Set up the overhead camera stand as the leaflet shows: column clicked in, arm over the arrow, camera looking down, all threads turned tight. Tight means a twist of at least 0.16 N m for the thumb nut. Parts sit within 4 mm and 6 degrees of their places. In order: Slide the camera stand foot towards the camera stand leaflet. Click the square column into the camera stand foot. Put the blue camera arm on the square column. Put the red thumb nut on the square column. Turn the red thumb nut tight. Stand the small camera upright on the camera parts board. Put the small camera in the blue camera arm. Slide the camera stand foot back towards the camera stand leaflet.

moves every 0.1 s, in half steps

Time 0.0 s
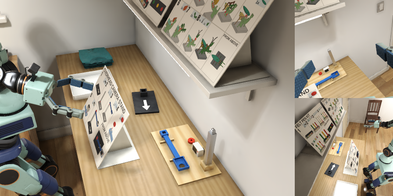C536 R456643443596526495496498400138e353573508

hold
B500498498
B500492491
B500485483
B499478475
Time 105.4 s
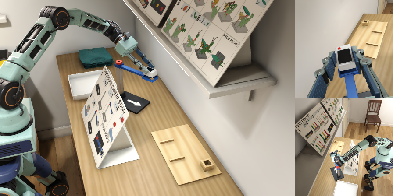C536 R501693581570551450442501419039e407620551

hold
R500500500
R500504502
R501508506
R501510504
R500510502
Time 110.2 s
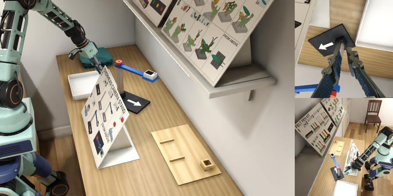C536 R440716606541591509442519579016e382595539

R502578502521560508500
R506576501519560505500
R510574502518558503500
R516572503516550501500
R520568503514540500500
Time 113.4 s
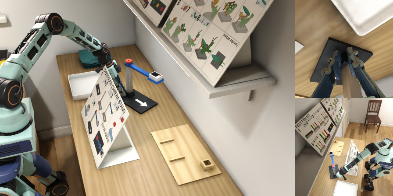C536 R468751613539592497508499600017e398632562

R552500507501504496500
R550498505501504496500
R554498507501506496500
R552498507501506496500
R550498506501504496500
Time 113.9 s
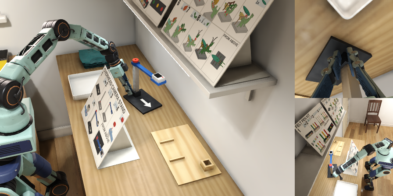C536 R477751616539592495514499599017e404638562

R550498506501504496500
R550498506499504496500
R546498506501504494500
R538498504501502494500
R532498501
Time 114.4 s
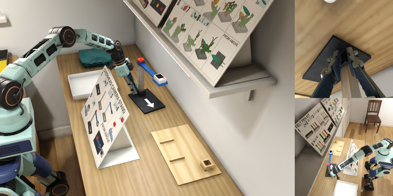C536 R484751618539592493518500598017e409646562

hold
hold
R508494501
R495490503501500496500
R472478507
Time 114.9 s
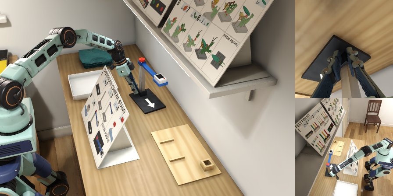C536 R484750618540592493518500598016e409646562

R447466511502498498540
R434452509506498501540
R430438504510496504540
R426428504511496504540
R426426504509496506539
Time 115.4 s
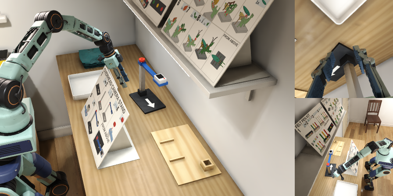C536 R467736620539592501515492599055e397625559

R433430503509496506500
R445440503509496506500
R459458501505498505500
R475474502
R488490500500500502500
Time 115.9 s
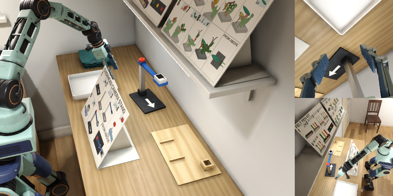C536 R454722621535593508513486598080e389610552

hold
R500500500
hold
hold
hold
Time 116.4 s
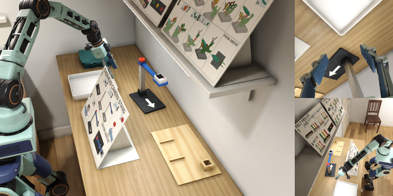C536 R453721621535593509513486598080e389610552

hold
hold
hold
hold
hold
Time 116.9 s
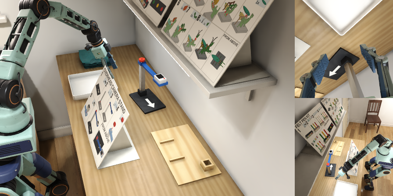C536 R453721621535593509513486598080e389610552

done
